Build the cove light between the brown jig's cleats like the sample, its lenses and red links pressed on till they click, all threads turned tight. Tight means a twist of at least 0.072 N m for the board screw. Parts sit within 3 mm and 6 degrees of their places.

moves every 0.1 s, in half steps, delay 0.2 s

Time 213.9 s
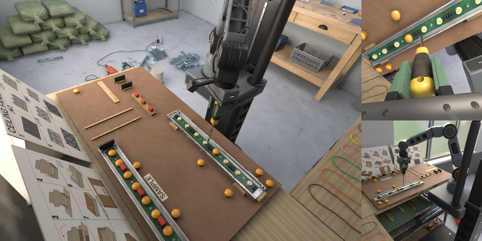C545 R537620384500600501463499593031e552537460

R513496485500388500500
R514496483500388500500
R513498485500388500500
R513498485500388500500
R513498485500388500500
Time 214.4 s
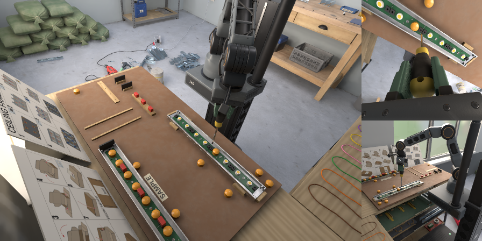C545 R541619379500600501400500503031e552538457

R514500483500388500500
R513500485500388500500
R513500485500390500500
R513500485498390500500
R513500485498388500500
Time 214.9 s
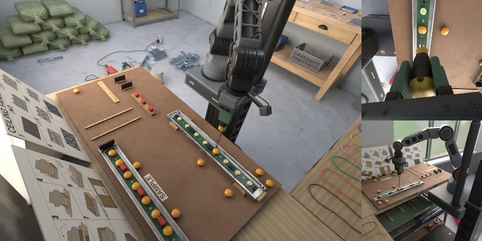C545 R545619374500600501449501414031e553540453

R511500485500388500500
R511502485500392500500
R511508487500408500500
R509512491500428500500
R505510494500460500500
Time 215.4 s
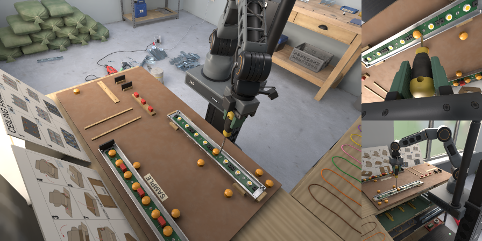C545 R548619370500600501547501412031e554542450

R500502498500486500500
hold
hold
R500508502
R500516502
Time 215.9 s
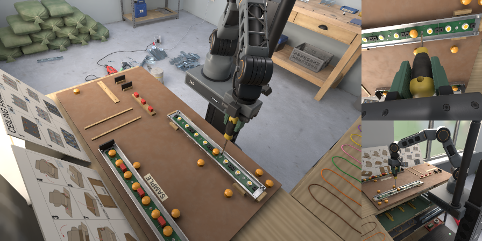C545 R549621369500600501568501427031e555543448

R500518502
R500516500500508500500
R500510500500548500500
R500504500500590500500
R500504498500610500500
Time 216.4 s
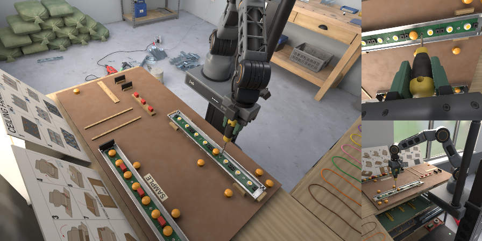C545 R549624369500600501562501422031e555543448

R500504498500614500500
R500504498500614500500
R498506498500612500500
R498506500500612500500
R498506500500614500500
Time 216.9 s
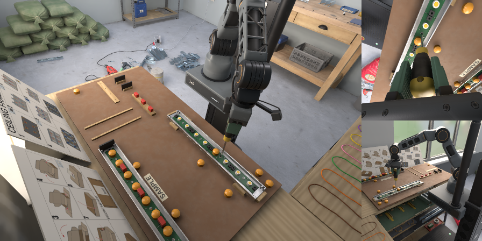C545 R549624369500600500476500403031e555543447

R498506500500614500500
R498506500502614500500
R498506500502614500500
R498506502500614500500
R498506502500614500500
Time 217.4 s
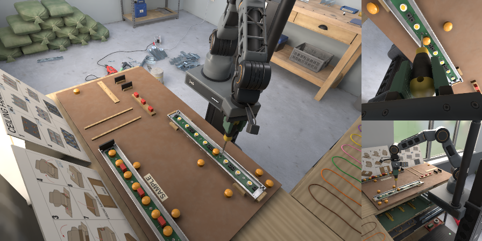C545 R549625369500600500404500473031e555544447

R498506502500614498500
R498506502502614498500
R498506502502614498500
R500506502500614500500
R500506504500614500500
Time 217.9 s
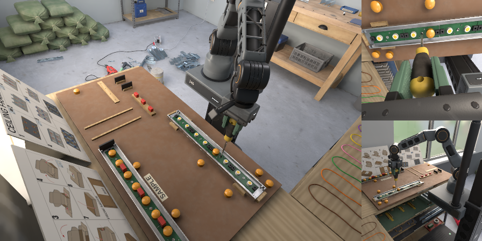C545 R549625369500600501439500579031e554544447

R500506502500614500500
R500506502502606498500
R500506502502566500500
R502506502500524500500
hold
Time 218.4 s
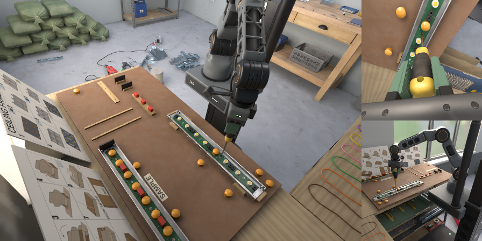C545 R548625369500600501527499596031e554543447

R500506500
R500504500502494498500
R500494500502466500500
R500486500500436500500
R500486500500408500500
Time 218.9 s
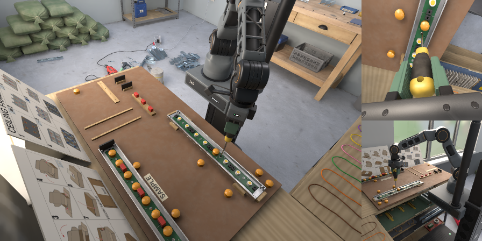C545 R548625369500600501532499595031e554543447

R500494498500390500500
R500500498500384500500
R500500498500382500500
R500500500500382500500
R502500498500382500500
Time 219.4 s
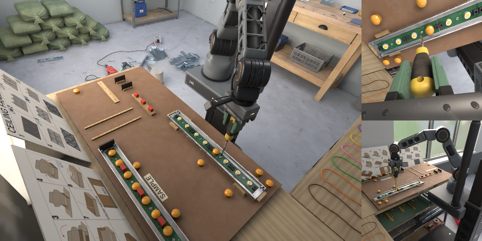C545 R549623369500600501442499582031e554543448

R502500498500382500500
R502500500500382500500
R502500500500380500500
R502500500500380500500
R500500502500382502500
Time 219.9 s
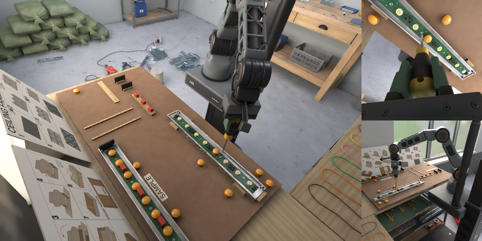C545 R549623369500600501401500484031e554543447

R500500502500382500500
R502500502500382500500
R500502502500382500500
R500500502500382500500
R500500502500382500500
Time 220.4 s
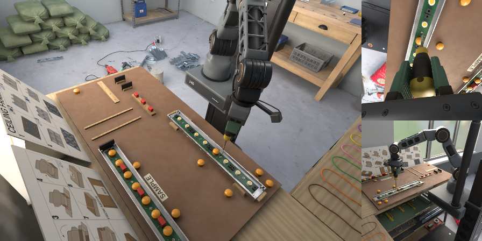C545 R549623369500600501462501408031e555543448

R500500502500382500500
R500502502500382500500
R498508502500382500500
R498512502500398500500
R500510500500480500500
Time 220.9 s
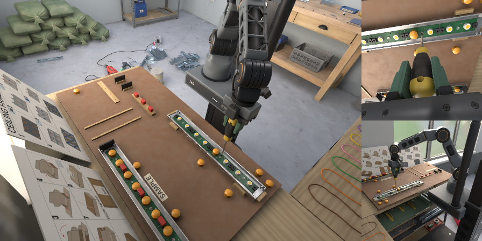C545 R549624369500600501566501425031e555543448

R500506500500568500500
R500506498500606500500
R500506498500616500500
R500506498500618500500
R500506498500618500500
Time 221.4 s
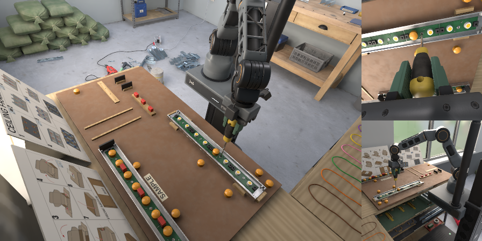C545 R549625369500600501556500417031e555543448

R500506498500616500500
R498506498500616500500
R498506498500618500500
R498506500500618500500
R498506500500616500500
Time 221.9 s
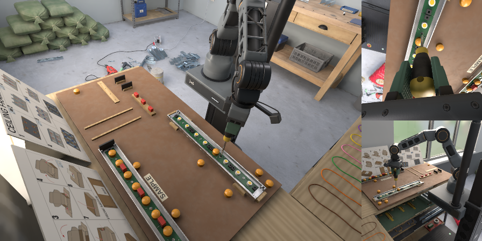C545 R549625369500600500452500412031e555543447

R498506500500618500500
R498506500502618500500
R498506500502618500500
R498506502500618500500
R498508502500618500500
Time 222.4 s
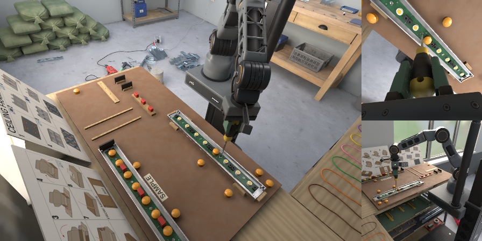C545 R549625369500600501400500501031e554544447

R498508502500616498500
R498508502502616498500
R500508502502618500500
R500508502500618500500
R500508504500618500500
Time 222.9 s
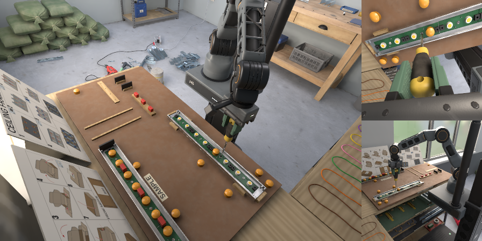C545 R548625369500600501455500589031e554544447

R500508502500608498500
R500508500500568500500
R502508500502526500500
hold
hold
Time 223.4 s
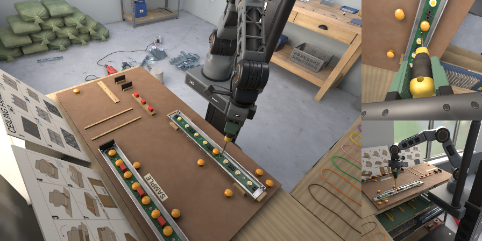C545 R548625369500600501536500593031e554543447

R500496500500470500500
R500488500500434500500
R500486500500406500500
R500494500500390500500
R500500498500382500500
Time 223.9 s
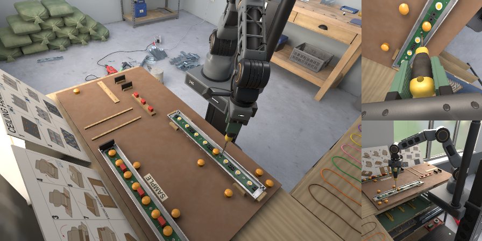C545 R548624369500600501513499599031e554543448

R500502498500382500500
R500500498500382500500
R502500498500380500500
R502500498500382500500
R502500500500382500500
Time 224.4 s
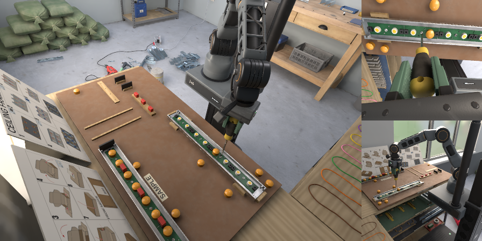C545 R549623369500600501419500558031e554543448

R502500500500382500500
R502500500500380502500
R502500502500382502500
R502500502500382500500
R500500502500382500500
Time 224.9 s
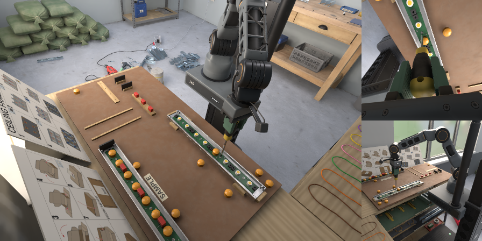C545 R549623369500600501418500442031e555543447

R500500502500382500500
R500500502500382500500
R500500502500382500500
R498500502500382500500
R498502502500380500500
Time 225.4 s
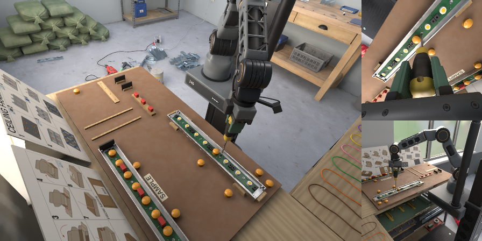C545 R549624369500600501505501400031e555543448

R498508502500380500500
R500512502500398500500
R500510500500480500500
R502510500500568500500
R502508498500608500500
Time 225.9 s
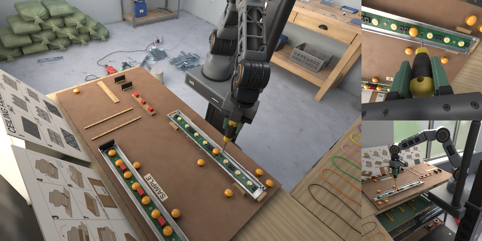C545 R549625370500600500591500458031e554543448

R500508498500616500500
R500508498500618500500
R500508498500616500500
R500508498500616500500
R498508498500618498500
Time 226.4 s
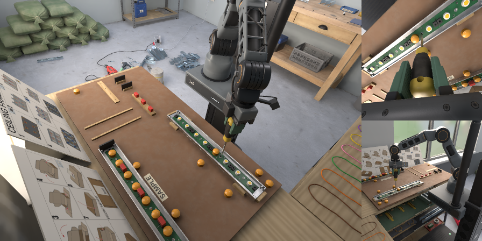C545 R550625369500600500515500401031e555543447

R498508498500618498500
R498508498500618500500
R498508498502616500500
R498508500500616500500
R498508502500616500500
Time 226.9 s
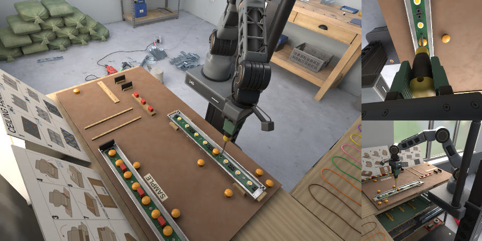C545 R549625369500600501419500441031e555544447

R498508502500616500500
R498508500502618498500
R498508500502618498500
R498508502500618500500
R500508504500616500500
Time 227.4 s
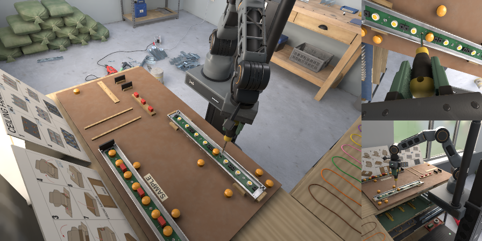C545 R549625369500600501410500544031e554544447

R500508502500616500500
R500508502500618498500
R500508502500618498500
R500508502500610500500
R502508500502570500500
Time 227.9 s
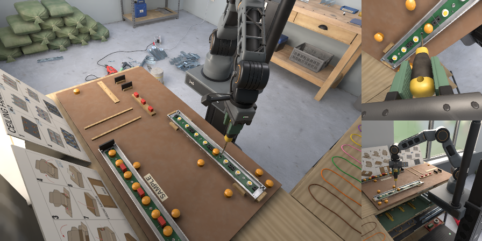C545 R548625369500600500497500600031e554543447

hold
hold
R500508502500502500500
hold
hold
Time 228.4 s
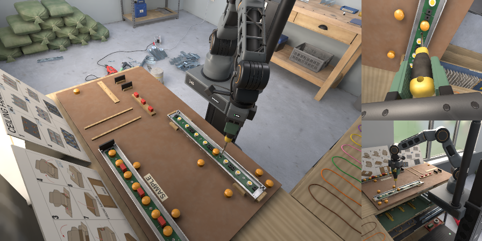C545 R549625369500600501537499593031e554543447

R500498498500468500500
R500488498500432500500
R500488498500406500500
R500494500500390500500
R500500498502384500500
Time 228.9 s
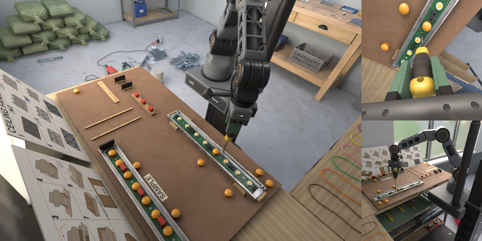C545 R549623369500600500504500600031e554543448

R500500498502382500500
R502500498500382500500
R502500500498382500500
R502500500500382500500
R502500500500382500500
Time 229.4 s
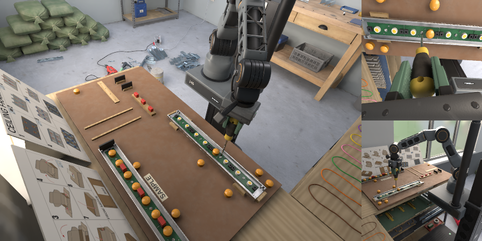C545 R549623369500600501413500549031e554543447

R502500500500380500500
R502500500500380500500
R500500502500382500500
R500502502500382500500
R500500502500382500500
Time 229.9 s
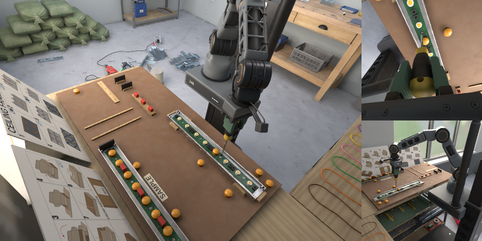C545 R549624369500600501418501442031e555543447

R502500502500382500500
R500500502500382500500
R500500502500382500500
R500500502498382500500
R500502502498382500500
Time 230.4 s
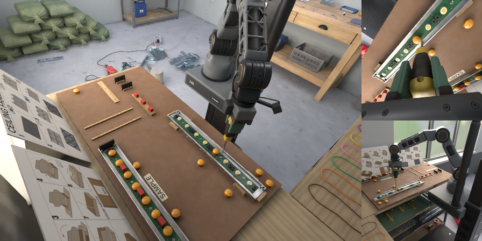C545 R549624369500600501505501400031e555543447

R498508502500382500500
R498512502500398500500
R500510500500478500500
R500510500500566500500
R500510498502608500500
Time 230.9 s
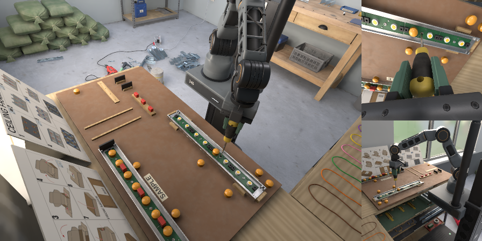C545 R549625370500600500591500458031e555543448

R500510498500616500500
R500510498500618500500
R500510498500618500500
R500510498500616500500
R500510498500616500500
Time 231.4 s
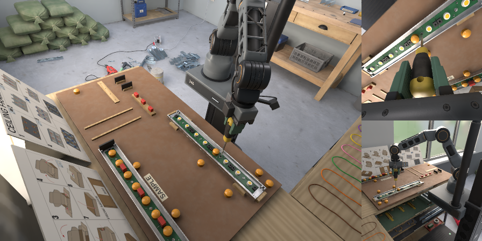C545 R549625369500600500515500401031e555543447

R498510498500616498500
R498510498500618498500
R498510498500618498500
R498510500502618500500
R498510500500618500500
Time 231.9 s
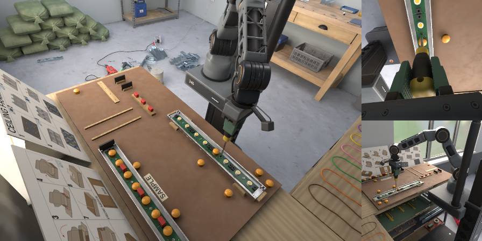C545 R549625369500600500420500441031e555544447

R498510500500618500500
R498510502500616498500
R498510502500616498500
R498510502500618500500
R500510500502618500500
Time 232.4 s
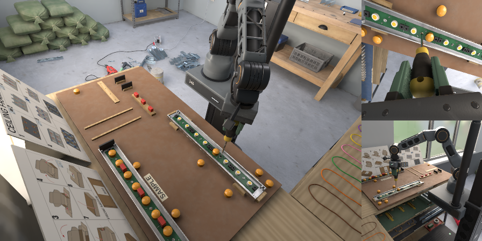C545 R549625369500600500410500543031e554544447

R500510502502616498500
R500510502500616498500
R500510504500618500500
R500510502500610500500
R500510502500568500500
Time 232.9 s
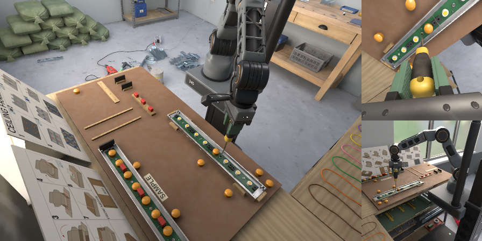C545 R548625369500600501486499599031e554544447

R500510500500526500500
hold
hold
R500500500500468500500
R500490498500432500500
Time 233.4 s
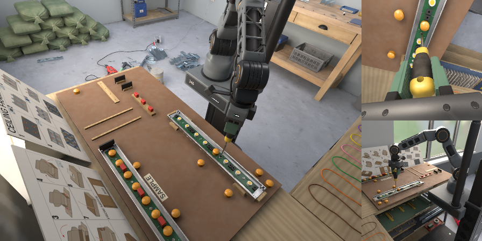C545 R548625369500600500537500593031e554543447

R500488498500406500500
R500494498500390500500
R500500498500384500500
R500500498500382500500
R502500500500382500500
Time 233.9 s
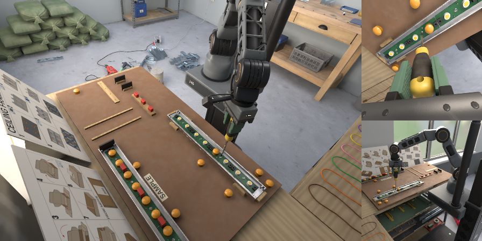C545 R549624369500600500472500596031e554543448

R502500500500382500500
R502500500500382502500
R502500500500382502500
R502500500500382500500
R502502500500380500500
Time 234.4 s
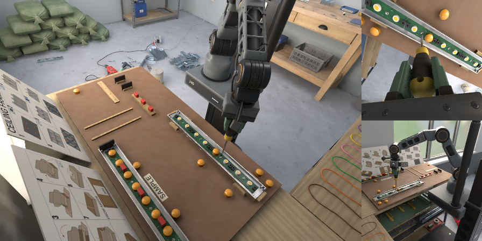C545 R549624369500600501401500517031e554543447

R500502502500382500500
R502500502500382500500
R500500502500382500500
R500500502500380500500
R500500502500380500500
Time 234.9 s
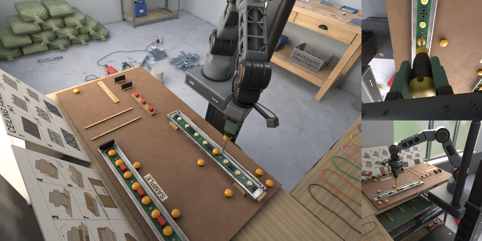C545 R549624369500600501451501413031e555543447

R500500502500382500500
R500500502500382500500
R500502502500382500500
R498508502498382500500
R498512502498398500500
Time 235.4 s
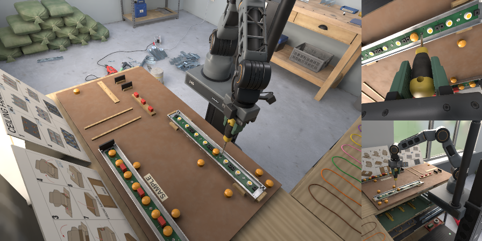C545 R549624369500600501558501418031e555543447

R500512500500480500500
R502512498502568500500
R502510498502608500500
R500510500500614500500
R500510500500616498500
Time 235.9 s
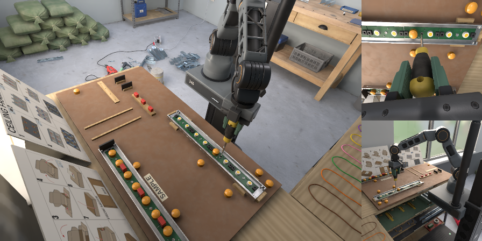C545 R549625369500600501578501438031e555543447

R500510498500618498500
R500510498502618500500
R500510498502618500500
R498510498500618498500
R498510500500616498500
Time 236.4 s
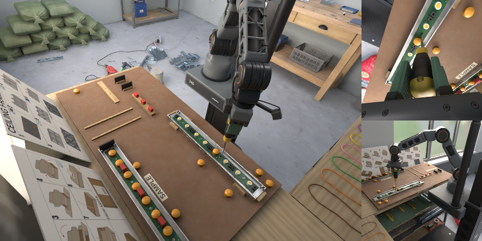C545 R550625369499600500472500404031e555543447

R498510500500618498500
R498510500502618498500
R498510500502616498500
R498510500502618500500
R498512500500618500500
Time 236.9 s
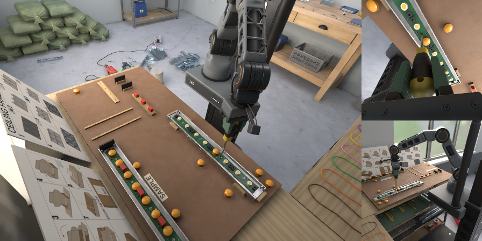C545 R549625369500600500402500480031e554544447

R498512502500618498500
R498512502500618498500
R500512502500618500500
R500512502502616500500
R500512502500616498500
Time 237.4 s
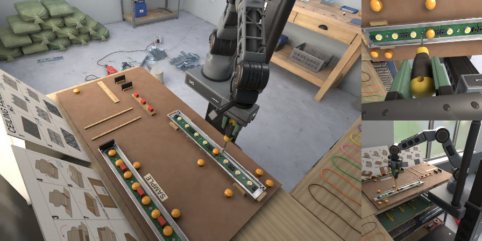C545 R549625369500600500437500578031e554544447

R500512502500618498500
R500512502500610500500
R500512500502570500500
hold
R500512500500506500500
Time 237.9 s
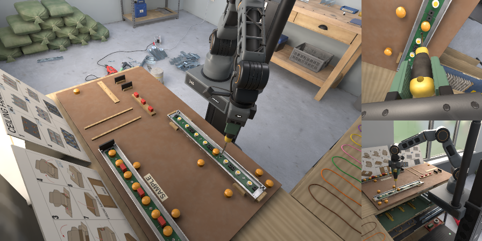C545 R549625369500600500532500595031e554543447

hold
hold
R500500498502486500500
R500492498500464500500
R500490500500430500500
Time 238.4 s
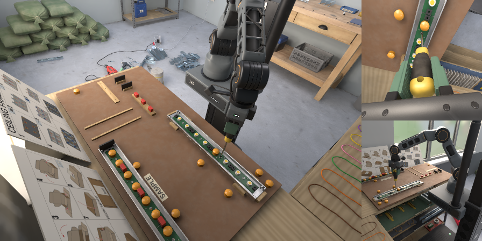C545 R549625369500600500536500593031e554543447

R500494500500402500500
R500500498500388500500
R500502498500384500500
R500500500500384500500
R500500498500384500500
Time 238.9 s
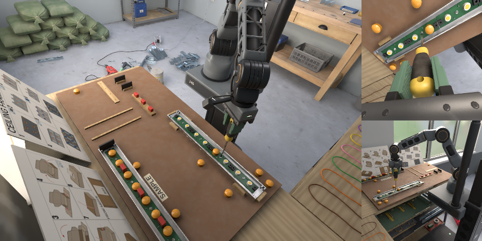C545 R549624369500600501457500590031e554543447

R502500498500384500500
R502502500500386500500
R502500500500386500500
R502500500500384500500
R502502500500384502500
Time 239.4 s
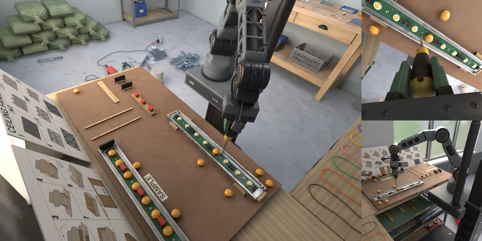C545 R549624369500600501400500503031e554544447

R502502502500384502500
R500508502500384500500
R500512502500400500500
R500514500500482500500
R500514500502568500500
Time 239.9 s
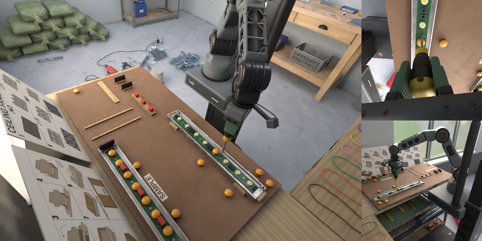C545 R549625369500600500450500413031e555544447

R498512498500608500500
R498512500500616498500
R496512500500618498500
R498512500500620498500
R498512500502618500500
